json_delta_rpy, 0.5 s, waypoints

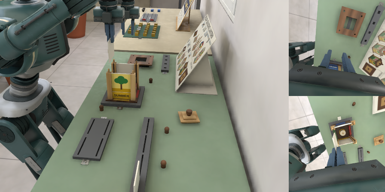R 319 60 270, 0 0 -100, 100 0 0, 3. L 342 336 215, 0 0 -100, 100 1 0, 34. Base. Camera 564 -963 621, -9 86 -51, 99 11 1

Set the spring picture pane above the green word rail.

{"right": {"position": {"x": -4.2, "y": 10.8, "z": -21.1}, "rotation": {"roll": 0.1, "pitch": 0.5, "yaw": 0.5}, "grip": 0.00}, "left": {"position": {"x": 0.1, "y": -0.2, "z": 0.1}}}
